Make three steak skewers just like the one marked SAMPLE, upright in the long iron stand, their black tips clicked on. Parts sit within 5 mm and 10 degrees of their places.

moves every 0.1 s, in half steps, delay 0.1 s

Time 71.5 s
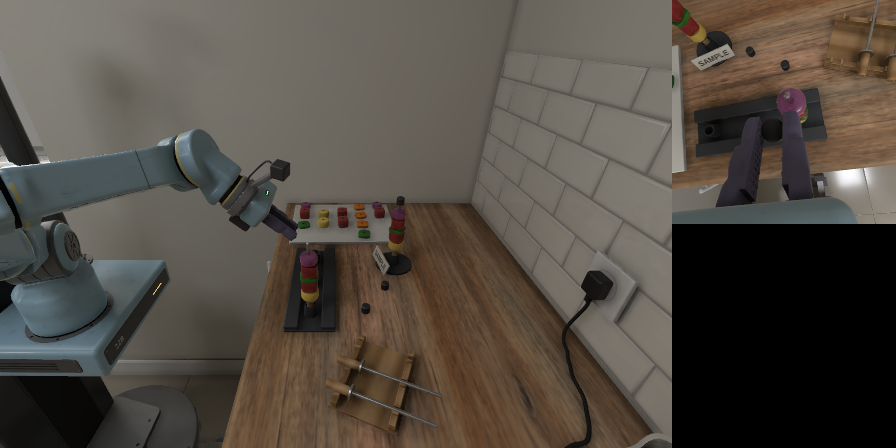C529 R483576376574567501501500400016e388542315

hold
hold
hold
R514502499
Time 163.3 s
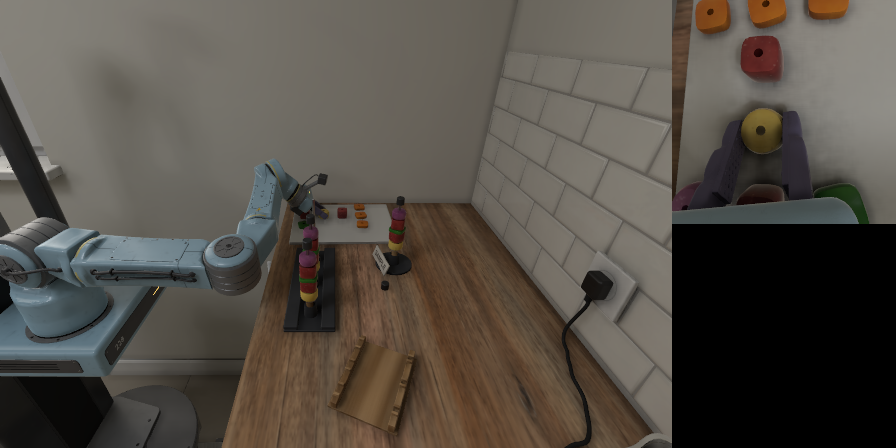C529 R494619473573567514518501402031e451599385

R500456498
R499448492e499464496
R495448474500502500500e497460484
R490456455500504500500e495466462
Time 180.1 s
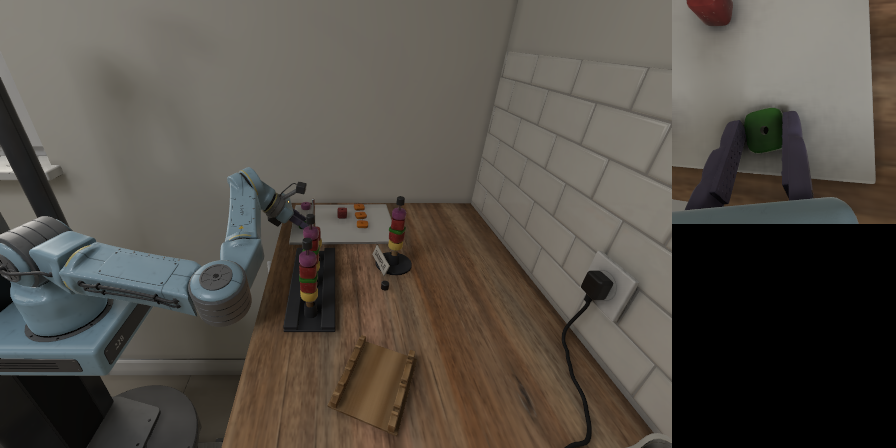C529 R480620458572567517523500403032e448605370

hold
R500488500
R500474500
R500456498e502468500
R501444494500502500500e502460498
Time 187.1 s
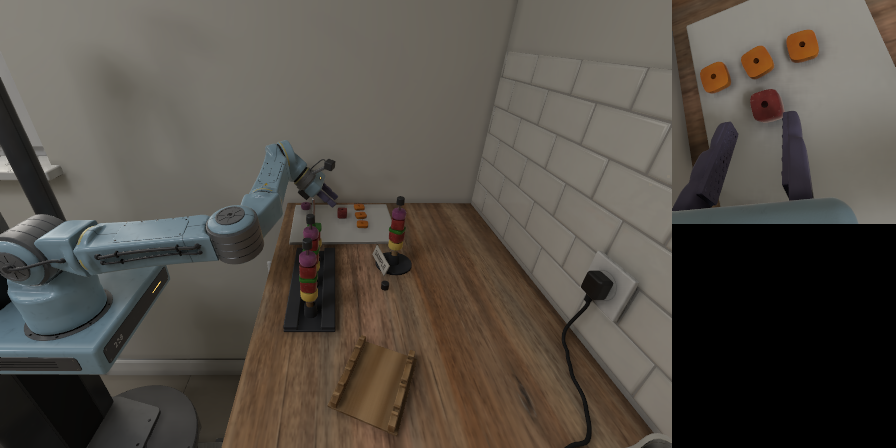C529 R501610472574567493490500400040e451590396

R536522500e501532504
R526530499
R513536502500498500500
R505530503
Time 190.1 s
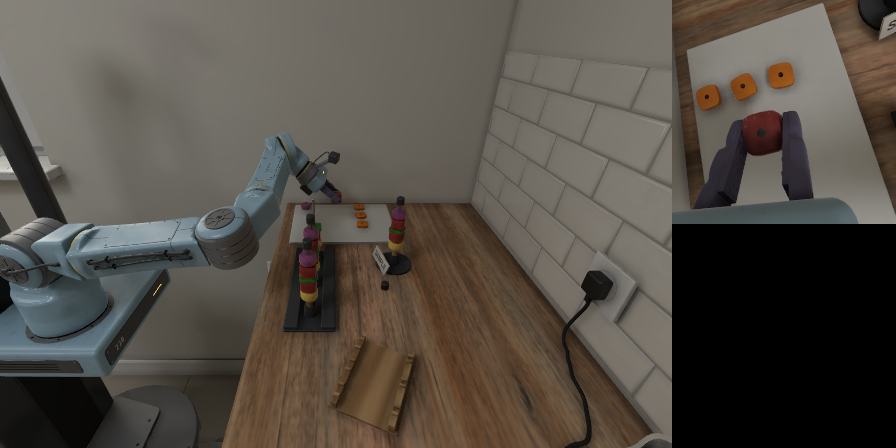C529 R501598459574567497495500400028e449583382

R463434419500498500500e479450418
R464438421500496502500e473450419
R463438417500496502500e469454418
R462444413500496500500e465462415
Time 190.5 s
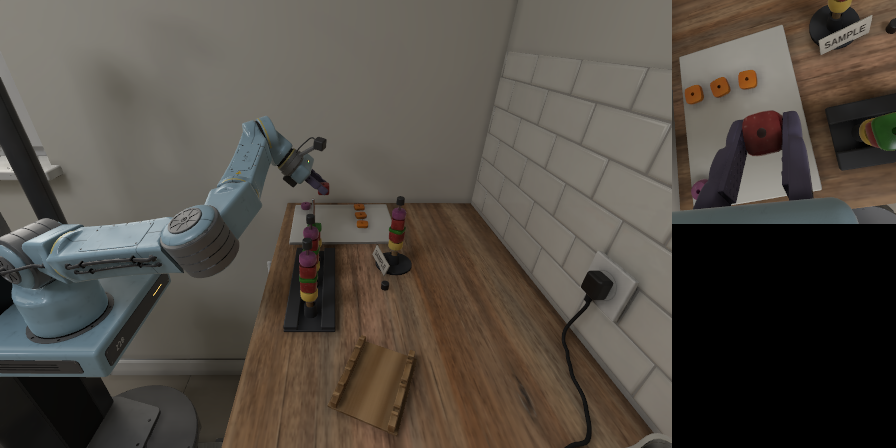C529 R493584441574567499498501400028e444573364

R462454411e460470412
R462468413498498500500e461484418
R464478421498496502500e462494423
R473488442e471502442
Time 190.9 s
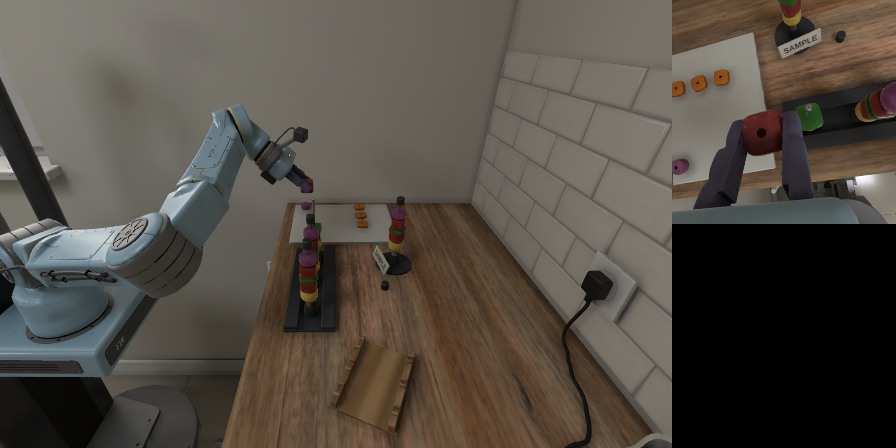C529 R484576423574567501501500400028e435569345

R485496464500498500500e482504465
R495500485
hold
R500500500
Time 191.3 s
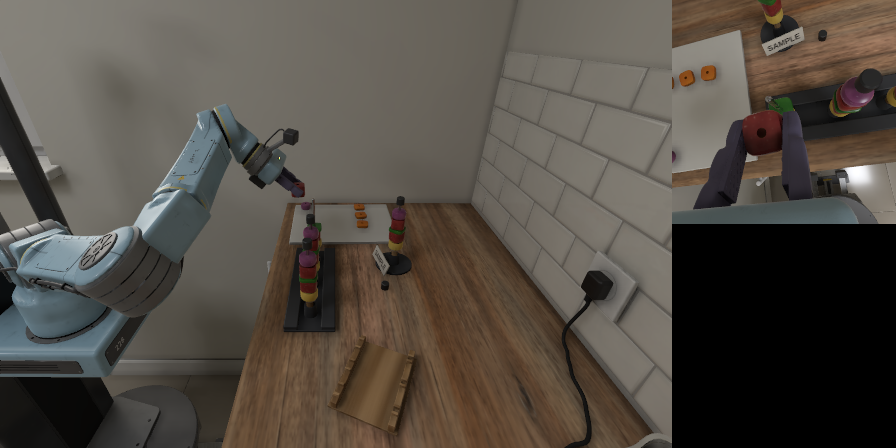C529 R482576418574567501502500400028e432570341

hold
hold
R510500500
R522502500
R535504502e517526513
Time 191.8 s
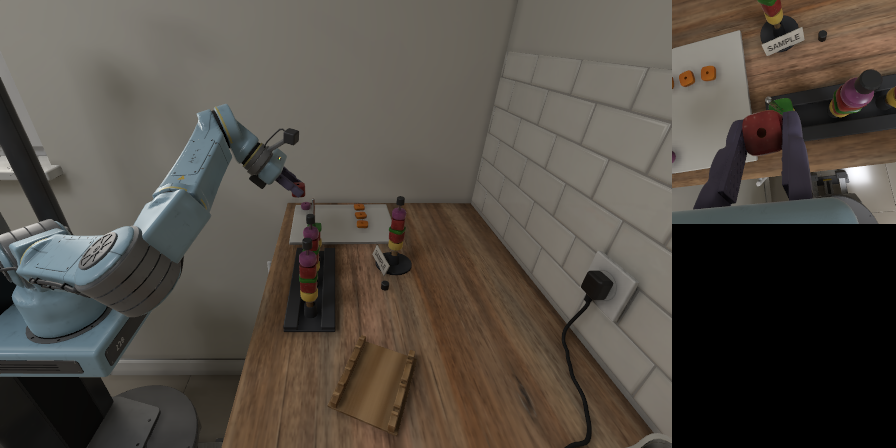C529 R484576418574567501502500400028e433570341

R539504503e519530517
R529510501e512524510
R512514500e507520503
R504518499
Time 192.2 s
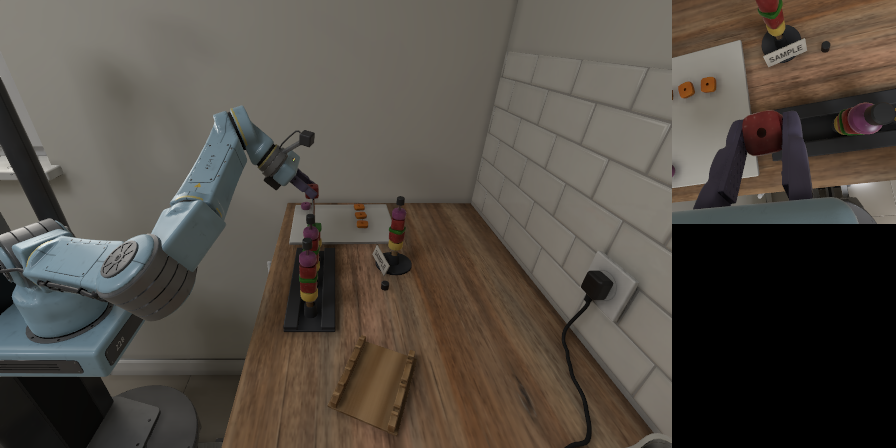C529 R490577418574567501502500400028e436575344

R500524500
R500540500e503528493
R500556500e505542493
R500560500e505546495
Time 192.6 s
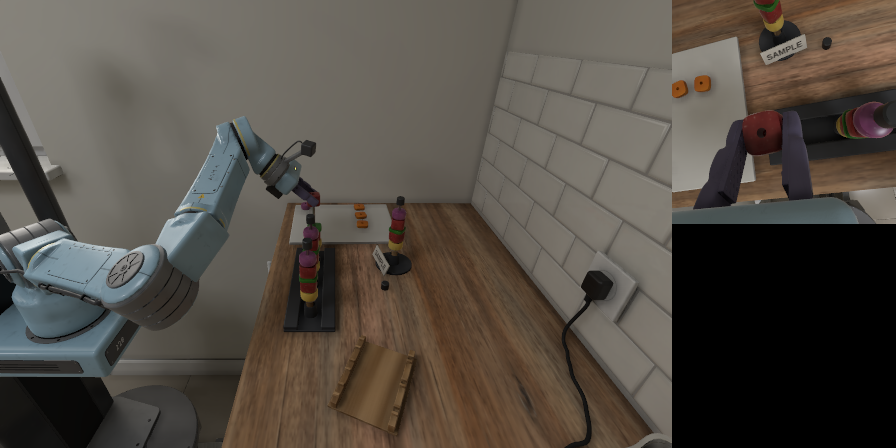C529 R490585418574567501502500400028e437582342

R498552500e506546499
R500538500e504534499
R500524500
R500510500
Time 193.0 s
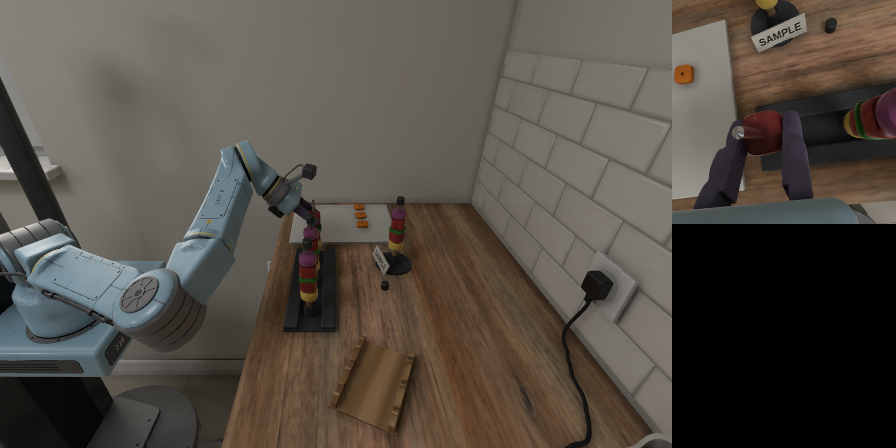C529 R490594418574567501502500400028e437589342

R500504500
hold
hold
R500500500500500500512
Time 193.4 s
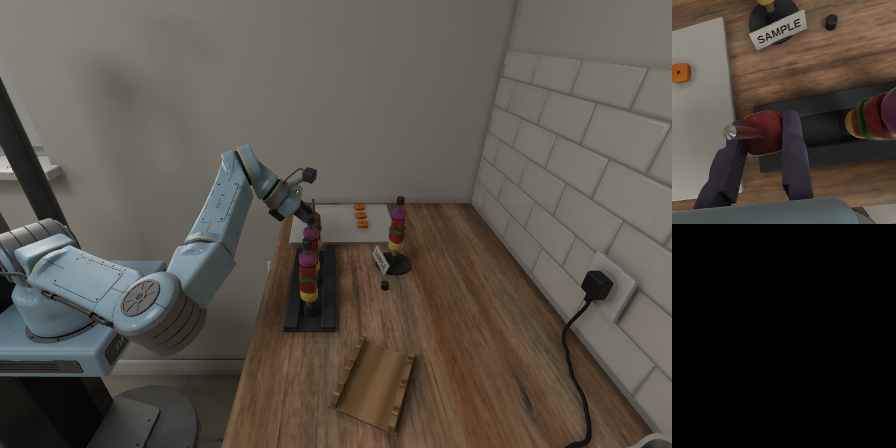C529 R490596418574567501502500400028e437590342

hold
hold
hold
hold
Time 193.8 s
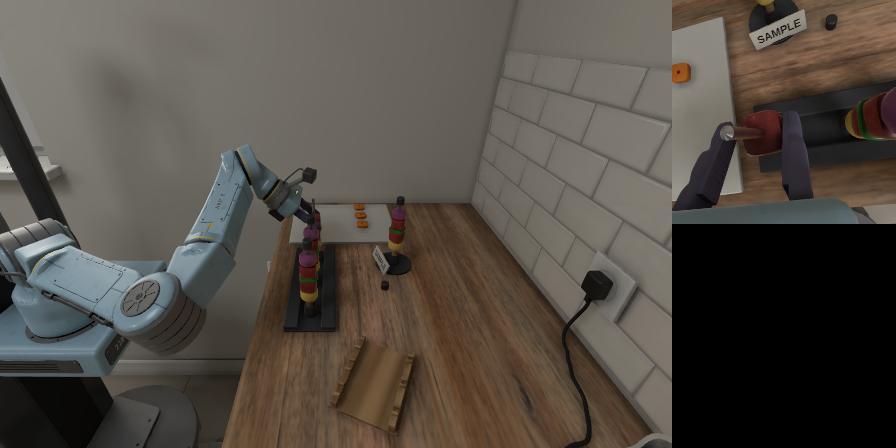C529 R490596418574567501502500400040e437590342

R491498497
R479492494
R460484495e487468486
R451480501e486456488
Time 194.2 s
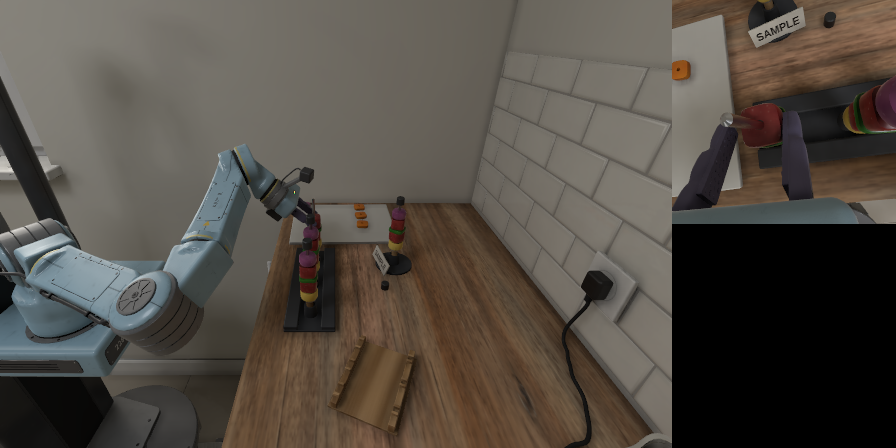C529 R487595417574567501502500400040e436586339

R456484514500498502500e492458499
R468494528500496502500e503470516
R482506550499492504500e516484534
R490516569499490506500e528496552
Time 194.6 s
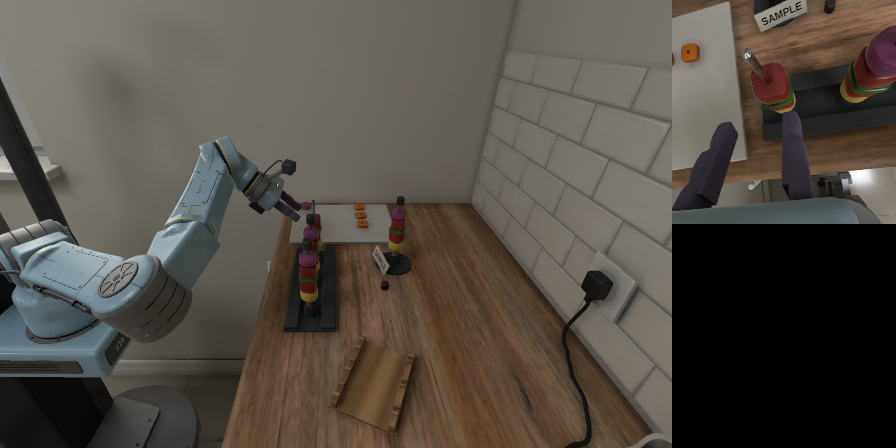C529 R478592422574568503504500400040e436579342

R495522586499488506500e534504567
R495526596499486506500e536510577
R493528599499486508500e534518579
R493528599499486508500e531520582
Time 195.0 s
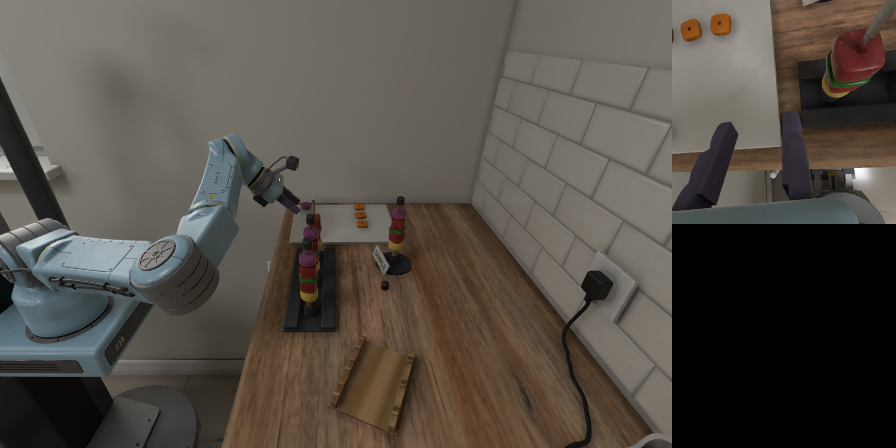C529 R477597441569571509514500401040e444581358

R493528599499484508500e527522581
R493526599499484506500e523526583
R493526597499484506500e519528584
R493528597499486506500e513526587
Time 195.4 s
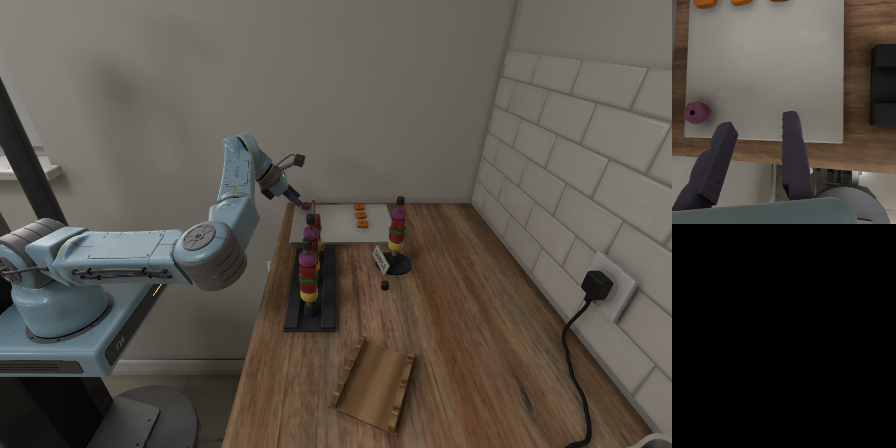C529 R476603463564575516525500403040e449586377

R493524589499486506500e509526576
R493520574499488506500e505524564
R495514552499492504500e502516546
R498508533e501510526
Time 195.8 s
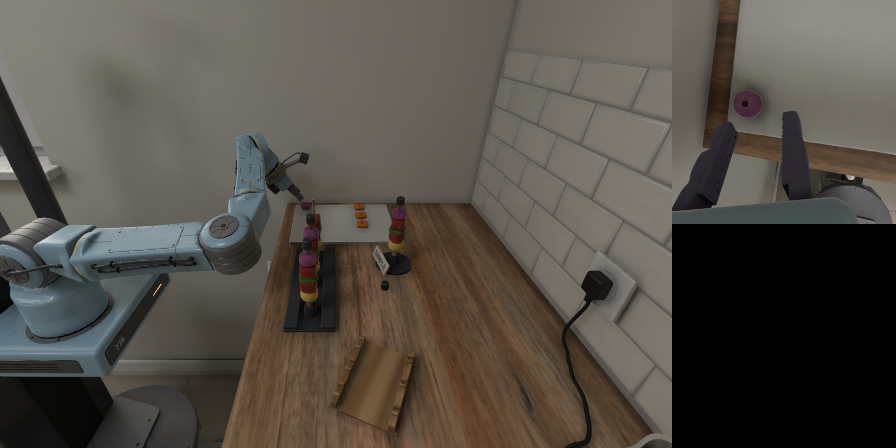C529 R474608480558579521534500406040e451591392

R499502514500498500500
R500502502500498500500
hold
R500500500
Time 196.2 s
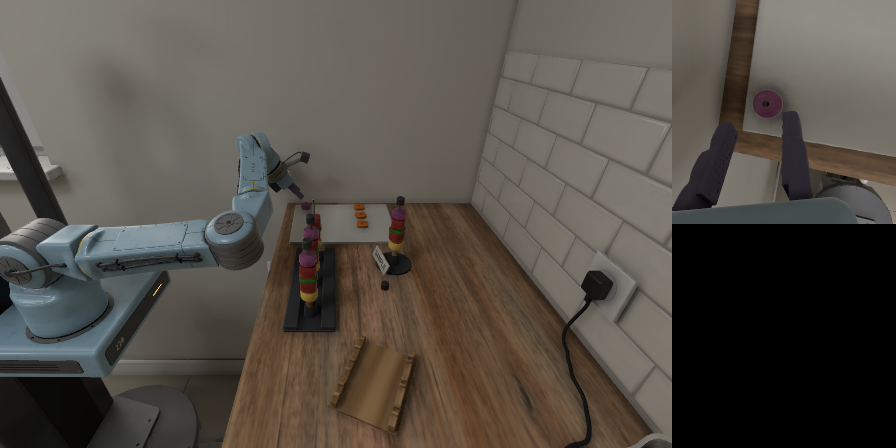C529 R474609483557579522535500406040e451591393

hold
hold
R509504503
R515510505
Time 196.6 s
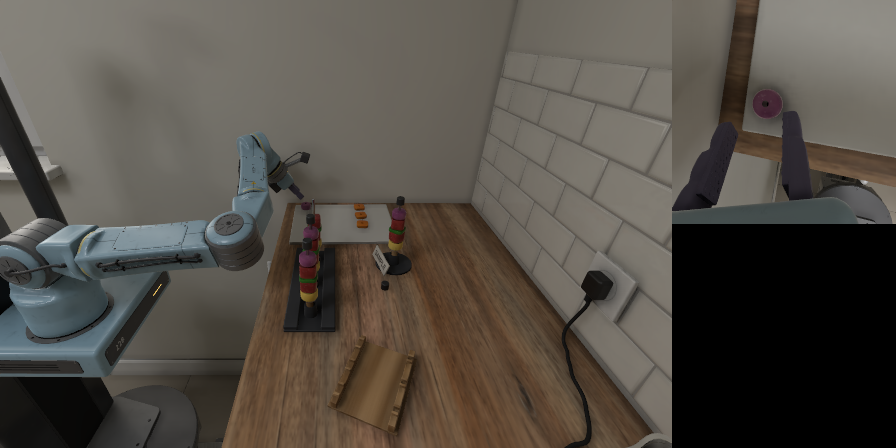C529 R475609483557579522535500406040e451591393

R522522508
R524530510
R518538509e502540510
R507538507e499542508
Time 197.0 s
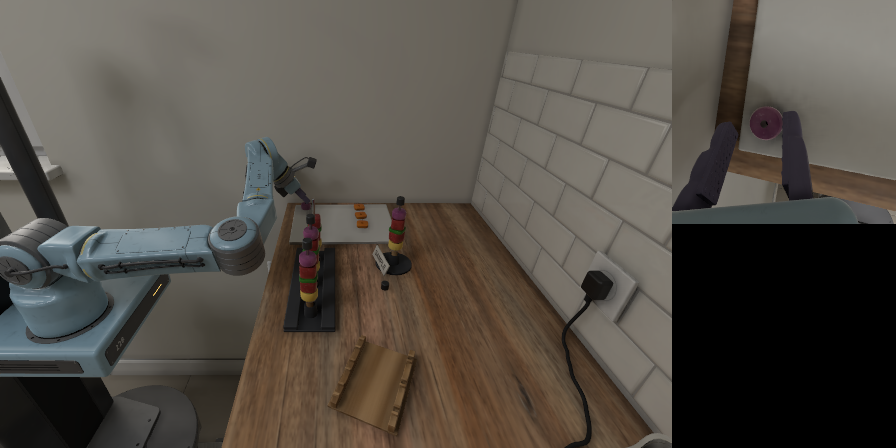C529 R479615486557579522535500406040e451598395

R501530506
R499518504
R498510502
hold
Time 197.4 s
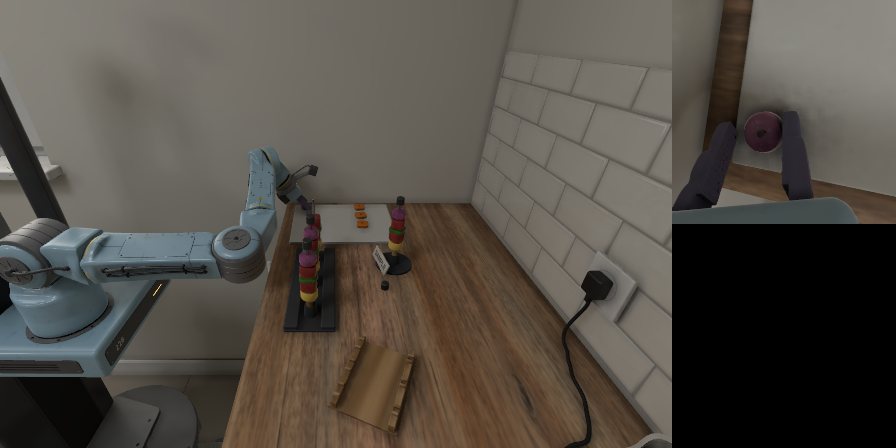C529 R480620487557579522535500406040e451602396

hold
R500500500500500500485
hold
hold
hold
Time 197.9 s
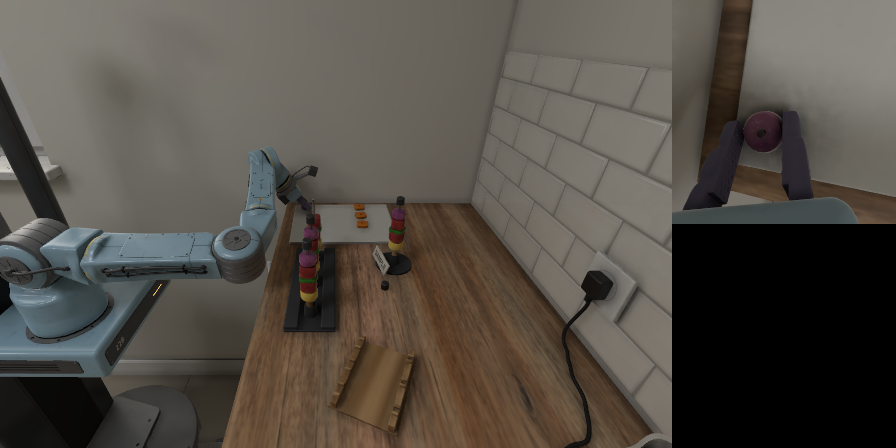C529 R479620487557579522535500406030e451602396

hold
R500500500500500500492
hold
hold
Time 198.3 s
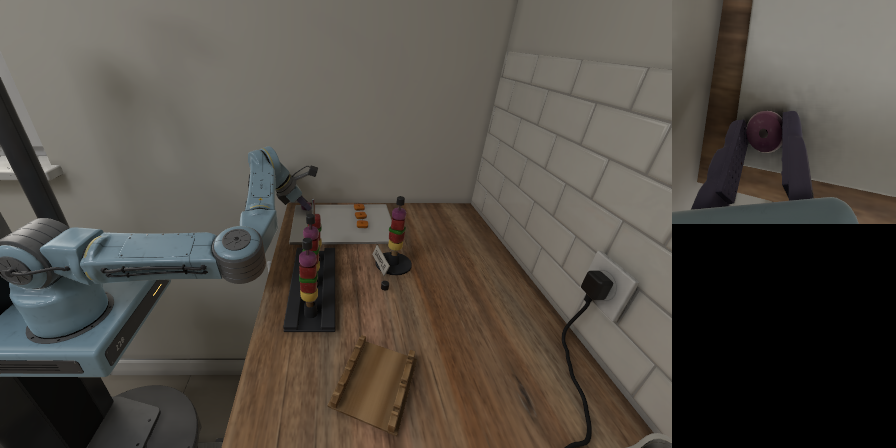C529 R479620487557579522535500406029e451602396

R500500500500500500504
hold
hold
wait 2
R500488500
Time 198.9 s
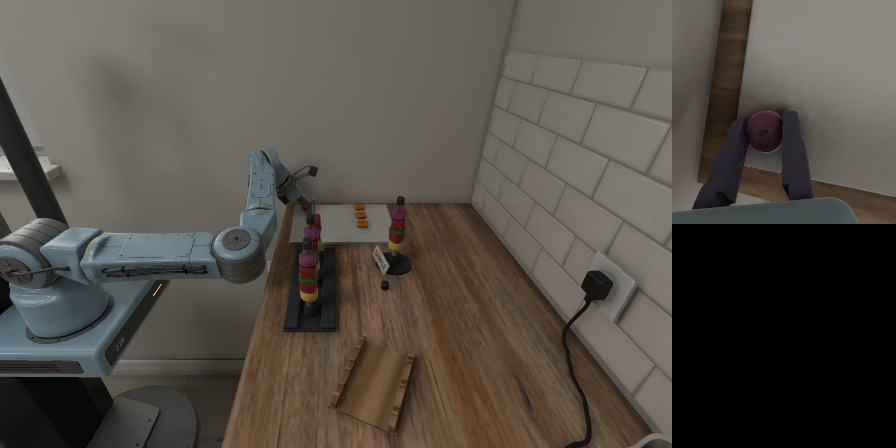C529 R479620487557579522535500406029e451602396

R500474500
R500458498
R501448492500502500500e500464498
R500450476500504500500e500470486
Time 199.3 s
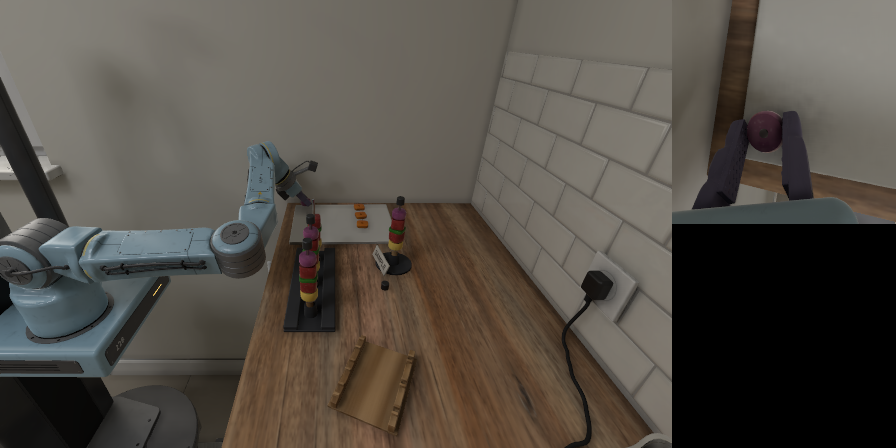C529 R480613486557579522535500406029e451595396

R501462459500506500500e500472465
R503464437500508500500e498466443
R504458418500512500500e494454432
R504454408500514500500e490454421
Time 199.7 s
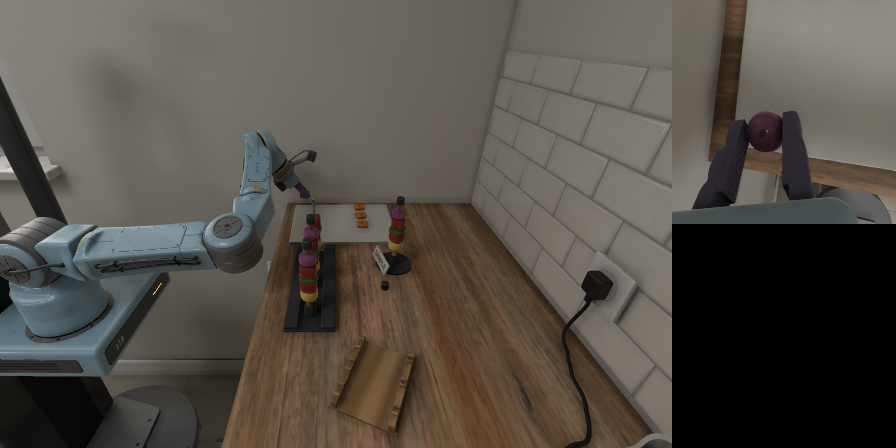C529 R480605478559579519531500405029e451590389

R504452406500514500500e484450424
R503454404500514502500e480452420
R503456404498514502500e476456423
R505454404500514500500e473458426
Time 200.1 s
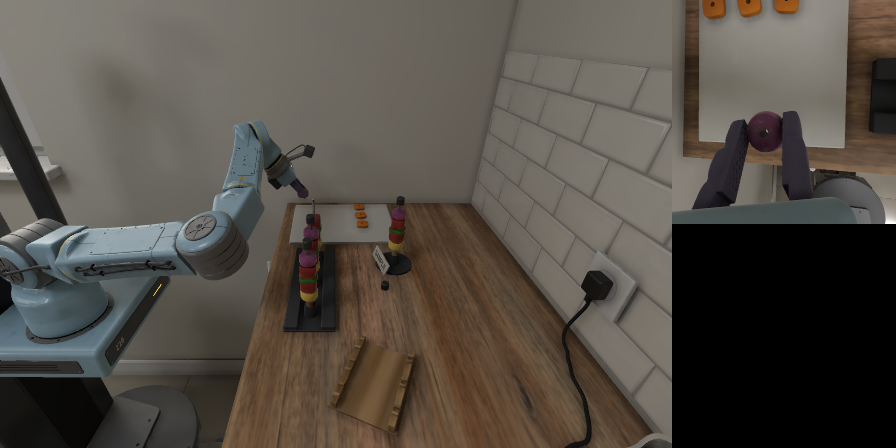C529 R480594454560579513520500402029e446577367

R504454406500514500500e469462426
R504454406500514500500e465462429
R504454408500514500500e464466433
R503456412500514500500e463470440
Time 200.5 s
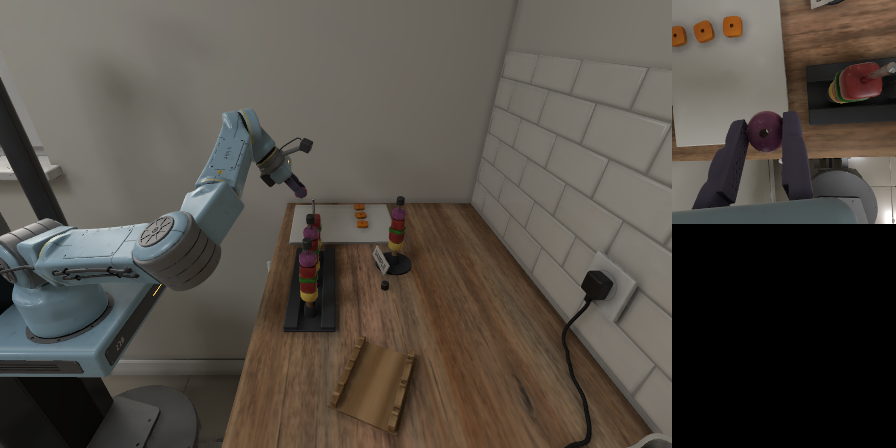C529 R481585436561579507511500401029e440571355

R503464424498512500500e467476449
R503474447498508500500e476482466
R500484467e484488478
R500494486500502500500e492496489
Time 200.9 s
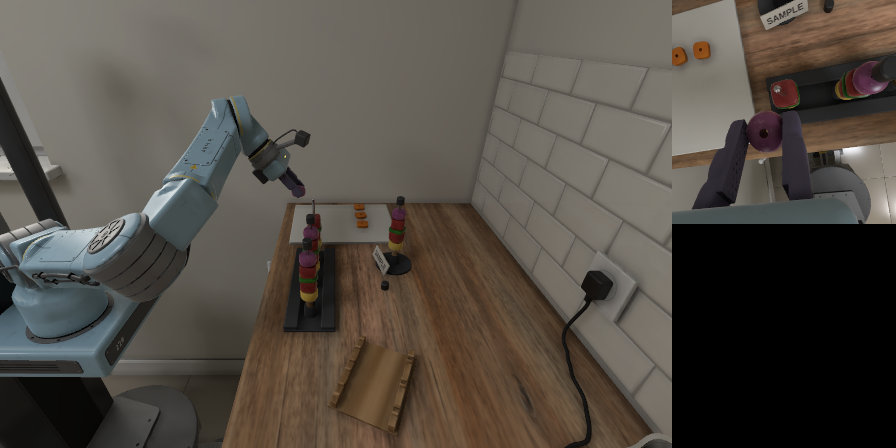C529 R482577419561579501502500400029e432566343

hold
hold
hold
R512500500
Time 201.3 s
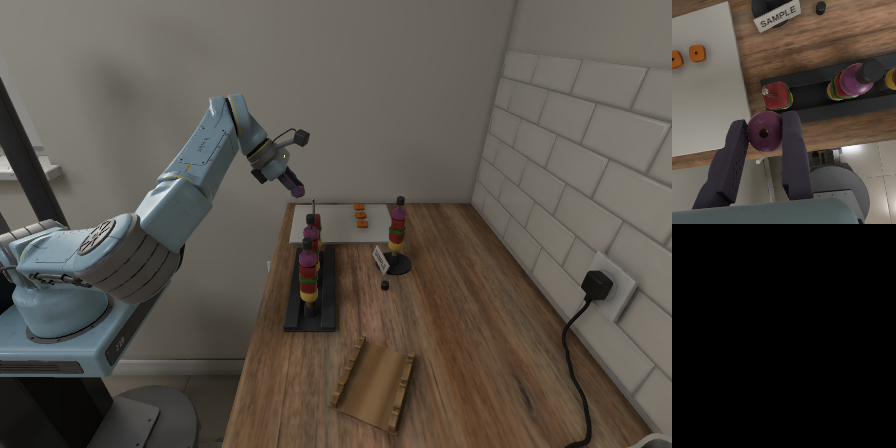C529 R481576418562579501501500400029e432566343

R527502501
R537504502e517520515
R539504501e519526517
R527508501
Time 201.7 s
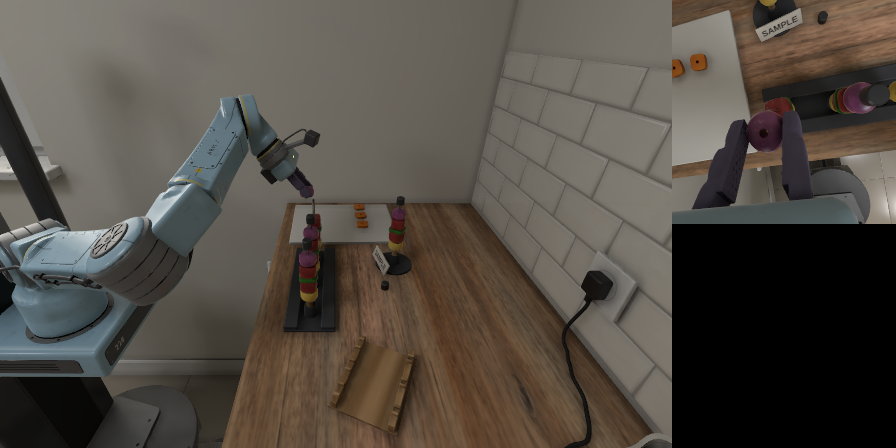C529 R489577418561579501501500400029e435570345

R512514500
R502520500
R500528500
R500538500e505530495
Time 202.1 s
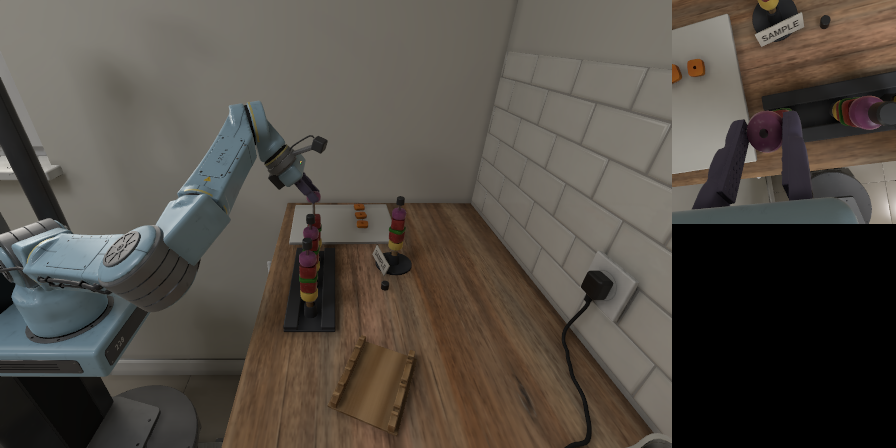C529 R490581418562579501502500400029e436573345

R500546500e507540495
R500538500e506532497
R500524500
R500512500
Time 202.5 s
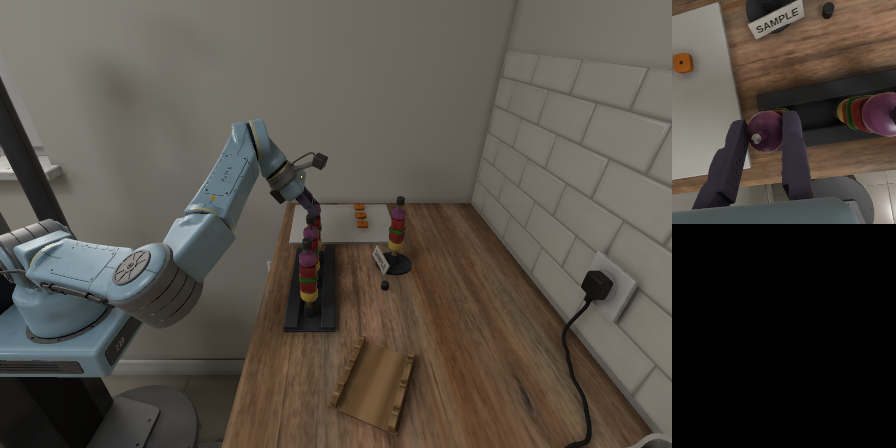C529 R490589418562579501502500400029e437580344

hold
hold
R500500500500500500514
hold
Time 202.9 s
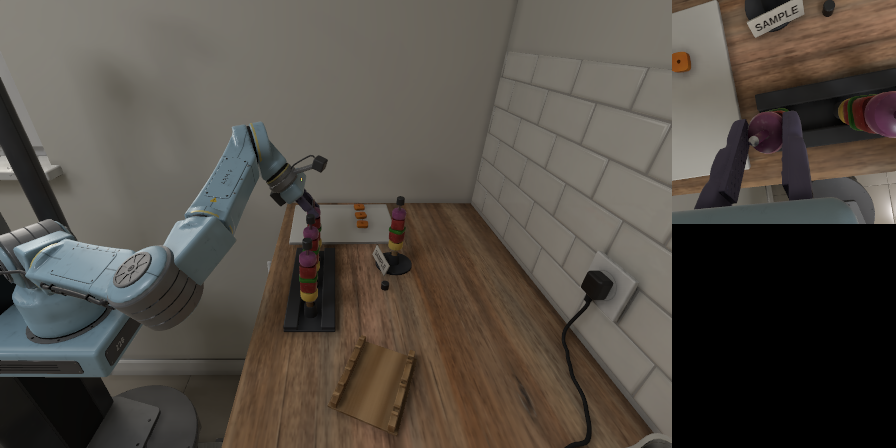C529 R490590418562579501502500400028e437580344

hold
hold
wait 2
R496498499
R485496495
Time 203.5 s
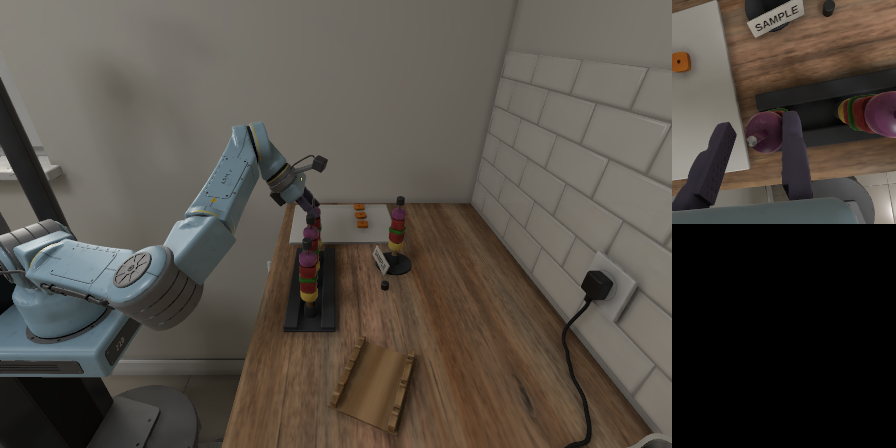C529 R490589418562579501502500400042e437579344

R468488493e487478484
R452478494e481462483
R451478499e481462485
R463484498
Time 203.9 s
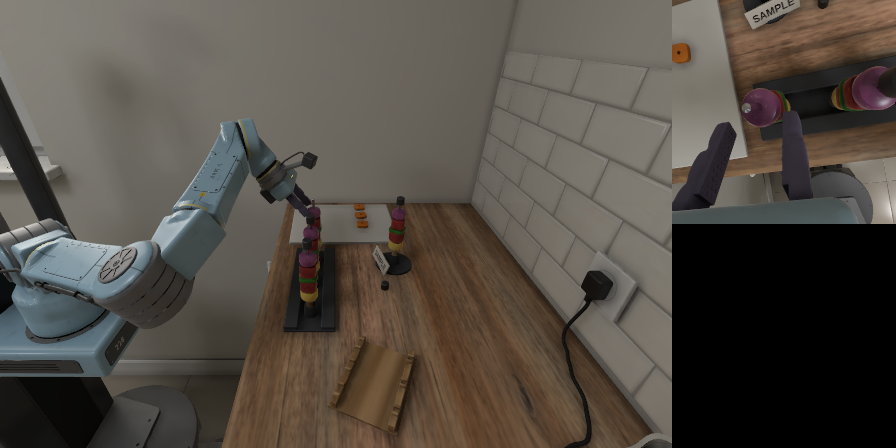C529 R482586417562579501502500400042e433573340

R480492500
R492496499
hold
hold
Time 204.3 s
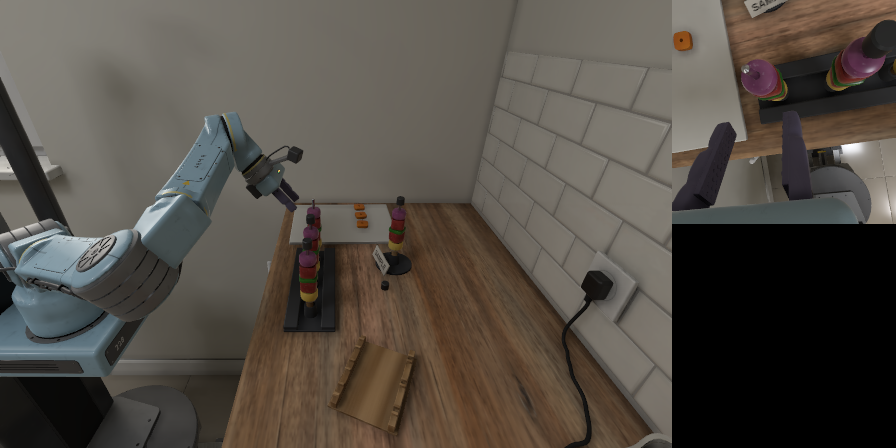C529 R478585417562579501502500400042e432570340

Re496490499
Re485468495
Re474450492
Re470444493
